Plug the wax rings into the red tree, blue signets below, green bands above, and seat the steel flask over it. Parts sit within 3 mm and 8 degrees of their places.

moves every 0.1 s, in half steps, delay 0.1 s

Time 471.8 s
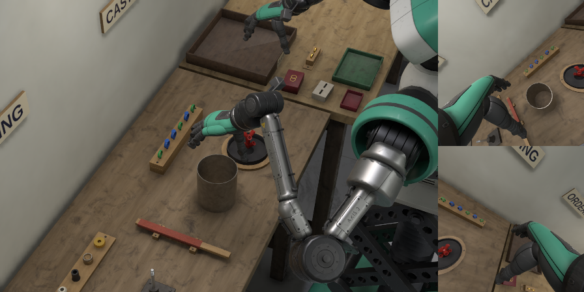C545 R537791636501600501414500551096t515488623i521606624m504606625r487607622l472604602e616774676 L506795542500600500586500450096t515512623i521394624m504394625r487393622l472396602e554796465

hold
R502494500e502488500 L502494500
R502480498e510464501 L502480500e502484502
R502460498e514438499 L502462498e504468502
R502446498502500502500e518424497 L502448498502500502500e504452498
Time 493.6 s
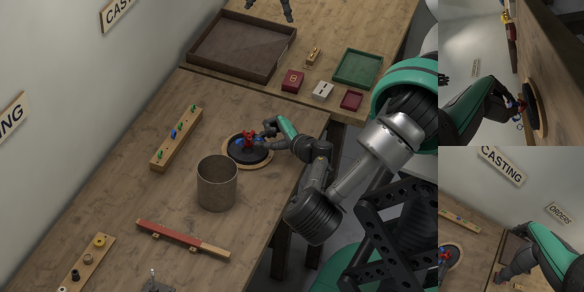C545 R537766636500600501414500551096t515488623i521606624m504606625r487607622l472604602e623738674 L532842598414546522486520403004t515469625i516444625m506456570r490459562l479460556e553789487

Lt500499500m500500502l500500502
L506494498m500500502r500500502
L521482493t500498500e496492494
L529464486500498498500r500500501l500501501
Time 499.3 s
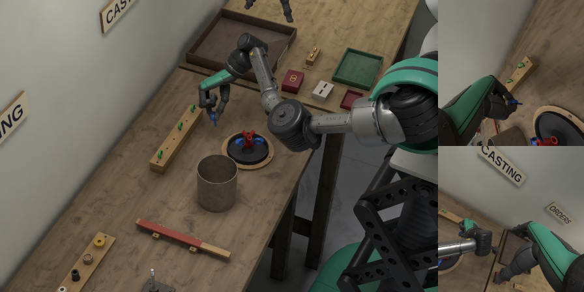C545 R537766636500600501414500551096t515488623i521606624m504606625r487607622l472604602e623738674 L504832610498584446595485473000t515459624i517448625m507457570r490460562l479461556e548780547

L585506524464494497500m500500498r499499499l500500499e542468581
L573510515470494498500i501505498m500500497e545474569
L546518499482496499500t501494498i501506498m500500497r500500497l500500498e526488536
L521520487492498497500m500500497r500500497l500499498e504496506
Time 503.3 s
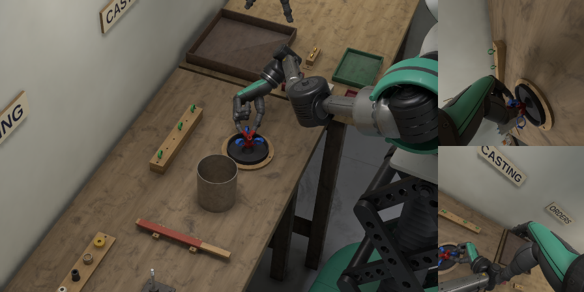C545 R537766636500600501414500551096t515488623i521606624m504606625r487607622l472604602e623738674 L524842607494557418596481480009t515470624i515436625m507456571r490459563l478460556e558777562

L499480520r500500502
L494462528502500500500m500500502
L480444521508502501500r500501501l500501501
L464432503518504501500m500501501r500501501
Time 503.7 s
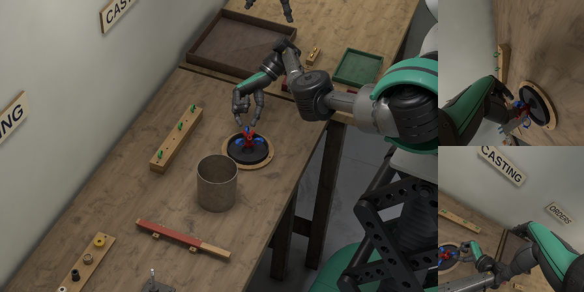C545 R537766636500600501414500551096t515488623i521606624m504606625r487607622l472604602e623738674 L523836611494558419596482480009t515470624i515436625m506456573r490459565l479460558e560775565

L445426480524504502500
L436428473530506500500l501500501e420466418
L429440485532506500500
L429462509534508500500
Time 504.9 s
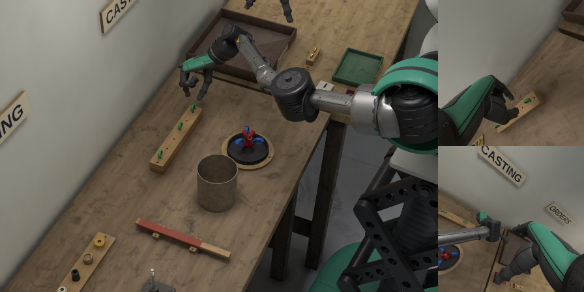C545 R537766636500600501414500551096t515488623i521606624m504606625r487607622l472604602e623738674 L487831630487594467592499461009t515470624i515436625m506457574r490460566l479461559e548768557

L498552506502500502500
L502536502
L502522500
L500510500
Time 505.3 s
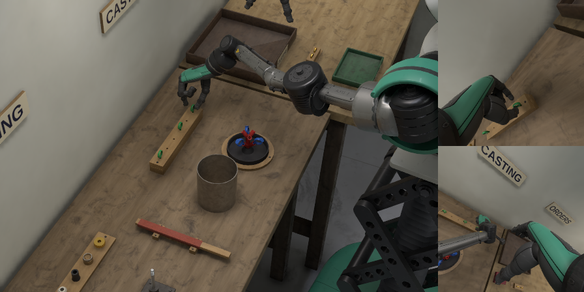C545 R537766636500600501414500551096t515488623i521606624m504606625r487607622l472604602e623738674 L486841631487594469592500461009t515470624i515436625m506457574r490460566l479461559e555769565

hold
hold
hold
L504504498
L506506494t500497500i500502500
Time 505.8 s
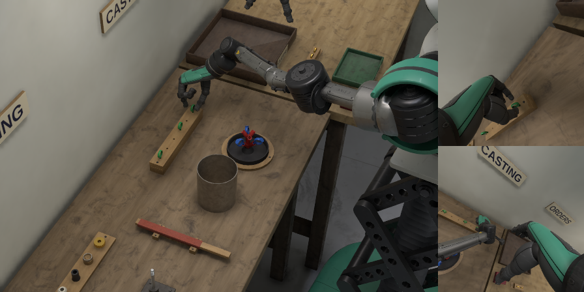C545 R537766636500600501414500551096t515488623i521606624m504606625r487607622l472604602e623738674 L486841631486594469592501461009t515470624i515436625m506457574r490460566l479461559e557769566

Lt500495500i500505500
hold
Lt500495500i500505500
Lt500496500i500505500
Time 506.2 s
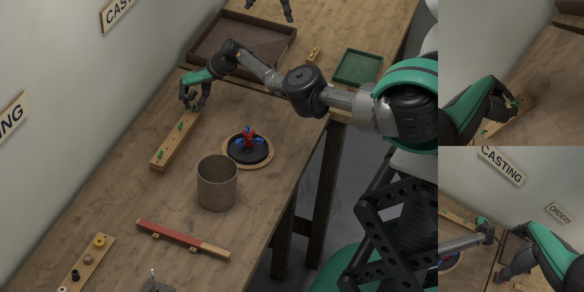C545 R537766636500600501414500551096t515488623i521606624m504606625r487607622l472604602e623738674 L487842630486594469592501461003t515466624i515440625m506457574r490460566l479461559e555770564

Lt500496500i501505500
Lt500496500i501505500
Lt500496500i501505500
L500496500t500496500i500504500
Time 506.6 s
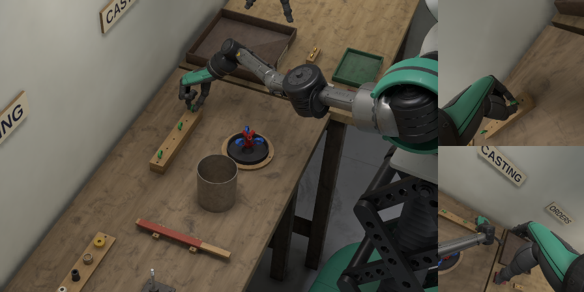C545 R537766636500600501414500551096t515488623i521606624m504606625r487607622l472604602e623738674 L487842630486594469592501461000t515462624i516445626m506457574r490460566l479461559e555770564

L500482500t500497499i500504499
L502466498t501492497i501509497m500500498r500500498l500500498
L511458487506500500500t501492497m500500497r500500497e447498434
L522460473510500501500m500500497l500500497
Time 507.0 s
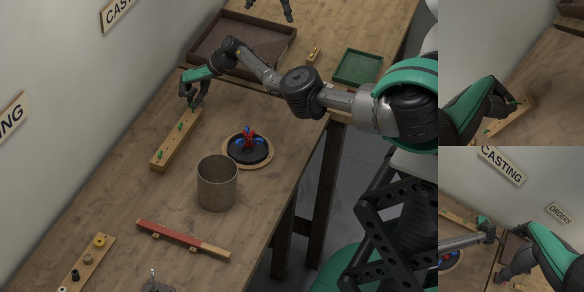C545 R537766636500600501414500551096t515488623i521606624m504606625r487607622l472604602e623738674 L487839630486594469592501461000t515460624i516448626m506457574r490460566l479461559e552770561

L535470456516500501500m500500497r500500497
L548480445522500502500m500500497r500500497l500500498
L555484436524500502500m500500497r500500497l500500498
L563486428528500502500m500500497r500500497l500499498
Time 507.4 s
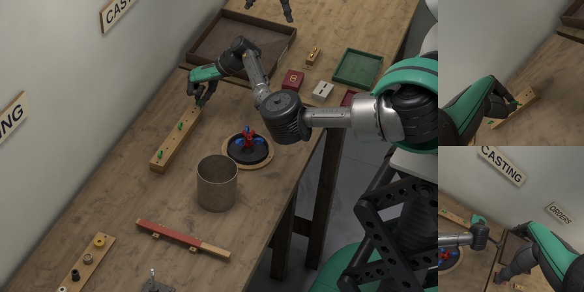C545 R537766636500600501414500551096t515488623i521606624m504606625r487607622l472604602e623738674 L493832623484597480592507461000t515459624i517449626m506457569r490460562l479460556e540773540

L572484421534500504500m500500497l500499498e490516363
L578484415536500505500r500499498l500499498e502510362
L578486413536500503500m500499498l500499498e514504367
L578486413536498503500e525500373
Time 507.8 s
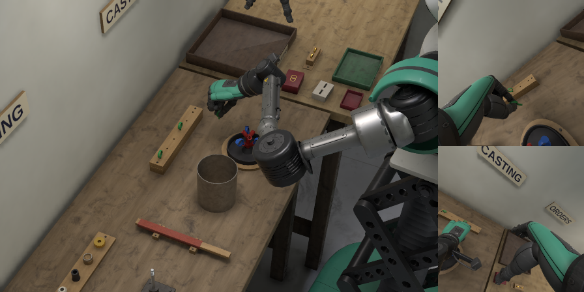C545 R537766636500600500414500551096t515488623i521606624m504606625r487607622l472604602e623738674 L507829608481598503591519464000t515459624i517449626m506457566r491460559l479459553e537776512

L576488415534498504500r499499499e533494380
L574488423534500504500e538488390
L567494433532500502500r499499499e539484407
L547508463522500502500
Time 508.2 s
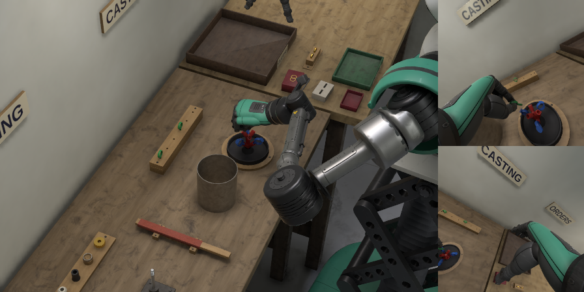C545 R537766636500600500414500551096t515488623i521606624m504606625r487607622l472604602e623738674 L522826591478594527591530470000t515459624i517449626m506456565r490459558l478459552e543775487

L520522495510500501500
L503522512r500499500
L499514510
hold
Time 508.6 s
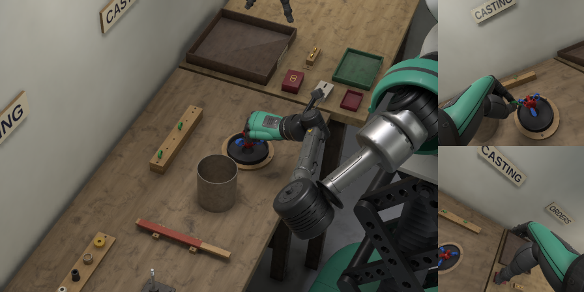C545 R537766636500600501414500551096t515488623i521606624m504606625r487607622l472604602e623738674 L528828588477590536590534474000t515459624i517449626m506456565r490458557l478459552e546776481

L500502500
hold
hold
hold
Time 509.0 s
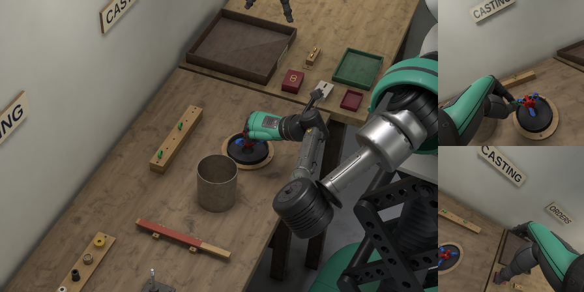C545 R537766636500600501414500551096t515488623i521606624m504606625r487607622l472604602e623738674 L528829588477590536590533474000t515459624i517449626m506456565r490458557l478459552e546776482

L498502502502498502500
L496506502506498504500
L496510502508496505500
L494508502508496505500
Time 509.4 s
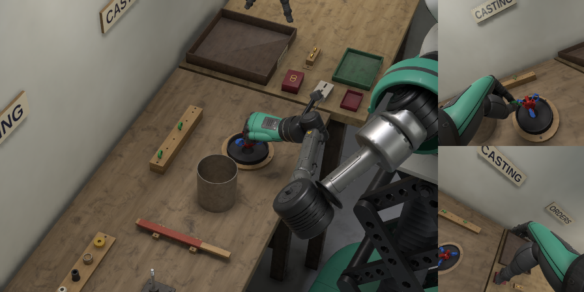C545 R537766636500600501414500551096t515488623i521606624m504606625r487607622l472604602e623738674 L527830589475589538590536475000t515459624i517449626m506456565r490458557l478459552e547777482

L494508504504498504500
L496510506
L498510506
L498508506
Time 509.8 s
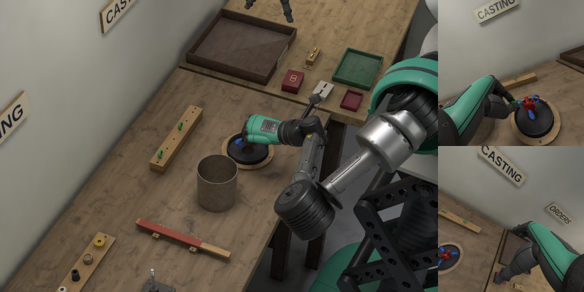C545 R537766636500600501414500551096t515488623i521606624m504606625r487607622l472604602e623738674 L526832590473587540590538477000t515459624i517449626m506456565r490458557l478459552e547779483

L500506506
L499506508
L499508508
L499508508
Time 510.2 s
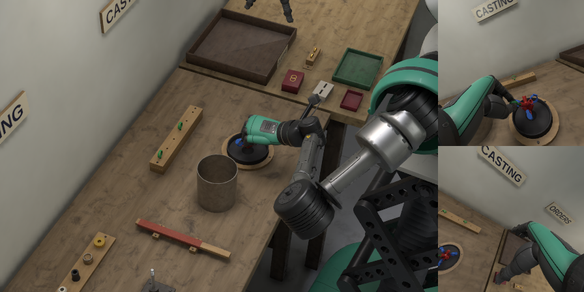C545 R537766636500600501414500551096t515488623i521606624m504606625r487607622l472604602e623738674 L526834591473587540590538477000t515459624i517449626m506456565r490458557l478459552e547780484

hold
hold
hold
Lt501496499i501503499m500500503r500501502l500500501
Lt501500500i500499500m500500506r500501505
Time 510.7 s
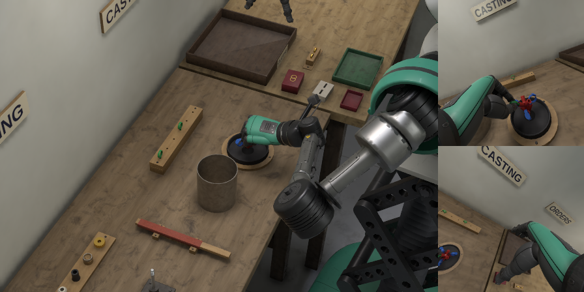C545 R537766636500600501414500551096t515488623i521606624m504606625r487607622l472604602e623738674 L526835592473587540590538477000t515459624i517449626m506456565r490458557l478459552e547781485

Lt500505500i499495500m500500506l501503504
Lt500511500i499490500m500500505r500500504l500501503
Lt500511500i499489500m500501504r500500502
Lt500507500m500500502r500500502l500500502
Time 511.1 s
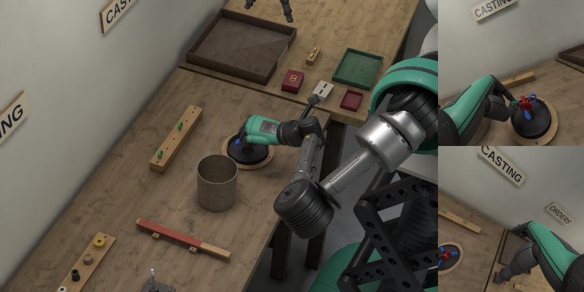C545 R537766636500600501414500551096t515488623i521606624m504606625r487607622l472604602e623738674 L526835592473587540590538477002t515466624i516442626m506456572r490459563l478460556e547781485

Li499496500m500500502r500500502
hold
L502494496r500501501l501500502
L505476486r500501501
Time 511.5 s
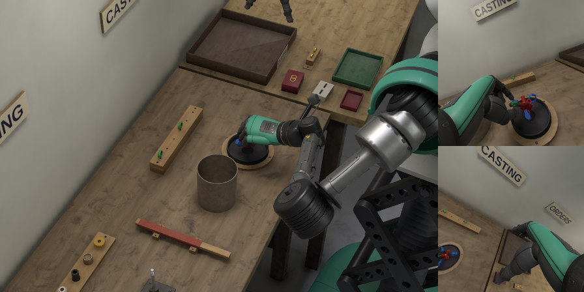C545 R537766636500600501414500551096t515488623i521606624m504606625r487607622l472604602e623738674 L526834592473587540590538477009t515470624i515436626m506456574r490459565l478461557e547781485

L501458480498500500500
L487440487492500497500l500500501
L468428504484500495500e474462504
L446424522477502490500e462460529
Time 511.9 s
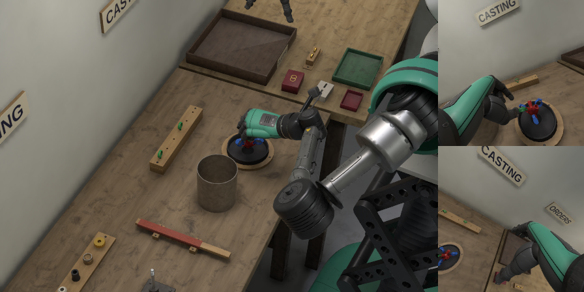C545 R537766636500600501414500551096t515488623i521606624m504606625r487607622l472604602e623738674 L524825589474589537590536476010t515471624i515436626m506456574r490460566l479461559e547777482

L429436535471504490500e458466549
L417464544469504488500e459478567
L410492548469504488500e464488580
L408518548469504488500e472496586
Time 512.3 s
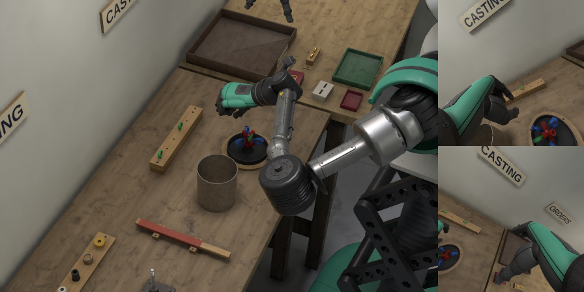C545 R537766636500600501414500551096t515488623i521606624m504606625r487607622l472604602e623738674 L509815596481597518592524468010t515471624i515436626m506456574r490460566l478461559e539770491

L411536546471502490500e478496591
L413548546473502490500
L415552544474502492500
L419556540474502492500
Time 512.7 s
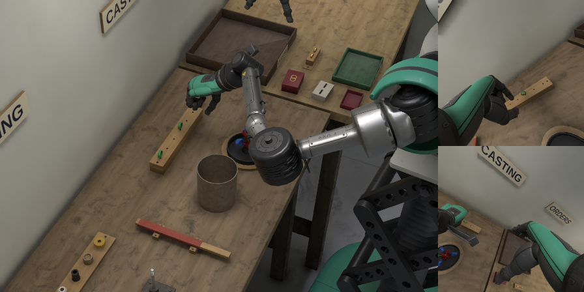C545 R537766636500600501414500551096t515488623i521606624m504606625r487607622l472604602e623738674 L491822605490599497592508463010t515471624i515436626m506456575r490460566l478461559e534769510

L433560533480502495500
L456566521488502497500
L477564510
L494556502
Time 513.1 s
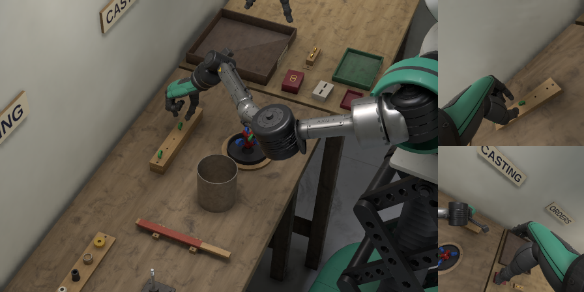C545 R537766636500600501414500551096t515488623i521606624m504606625r487607622l472604602e623738674 L479835611494599484592499461010t515471624i515436626m506456575r490460566l478461559e536770529

L500542498500500502500
L500526498
L500512500
hold
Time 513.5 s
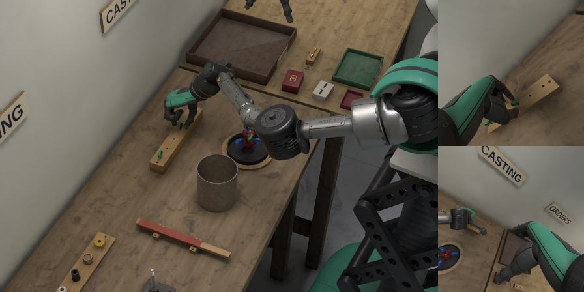C545 R537766636500600501414500551096t515488623i521606624m504606625r487607622l472604602e623738674 L479842612493599484592500461010t515471624i515436626m506456575r490460566l478461559e538774533

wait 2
L500502500
Lt500498500i500504500
Lt500496500i501506500
Lt500496500i501506500
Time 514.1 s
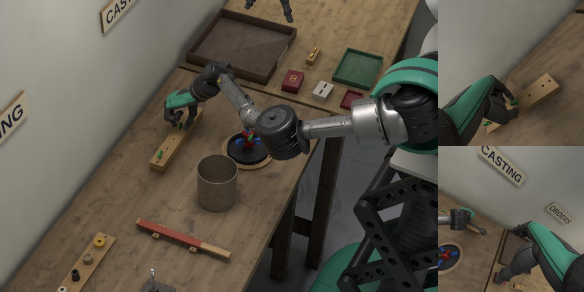C545 R537766636500600501414500551096t515488623i521606624m504606625r487607622l472604602e623738674 L479843611493598484592500461009t515470624i515437626m506456574r490460566l478461559e539774533

Lt500496500i501506500
Lt500496500i501506500
Lt500496500i501506500
Lt500496500i501505499
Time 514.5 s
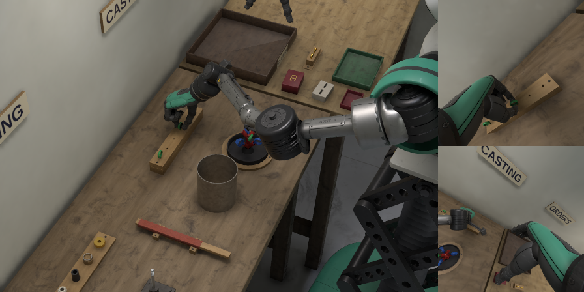C545 R537766636500600501414500551096t515488623i521606624m504606625r487607622l472604602e623738674 L479842611493598484592500461000t515465624i516444626m506456574r490460566l478461559e539774533

Lt500496500i500503499
L500496500t500496500
L500482500t500496500i499500500
L502466500t500499500i500501500
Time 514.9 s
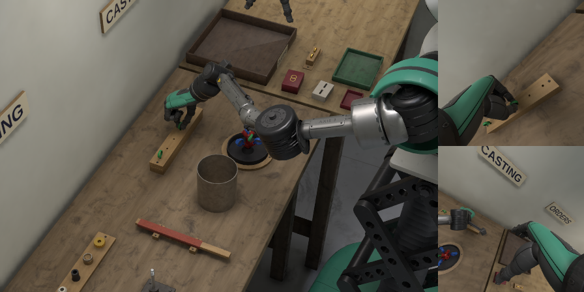C545 R537766636500600501414500551096t515488623i521606624m504606625r487607622l472604602e623738674 L479842611493598484592500461000t515461624i517448625m506456574r490460566l478461559e538774533

L516458499496502504500t500495498i501507498m500500498r500500499l500500499e487480483
L536458499491508507500t501492497i502510497m500500497r500500497l501500497
L560468498485512513500m500500497
L582480500479518517500m500500497r500500497
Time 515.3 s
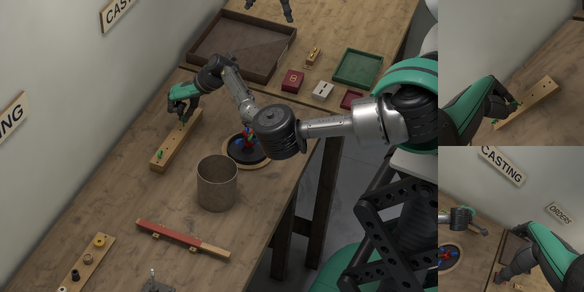C545 R537766636500600501414500551096t515488623i521606624m504606625r487607622l472604602e623738674 L482835611490598482591502459000t515460624i517449625m506456573r490460565l478461558e536771530

L594488501477520518500m500500497r500500497l500500498
L596488501475520518500m500500497l500500498
L594488499475520518500m500500497r500500497l500500498
L594488499475520518500m500500497l500499498e503496518
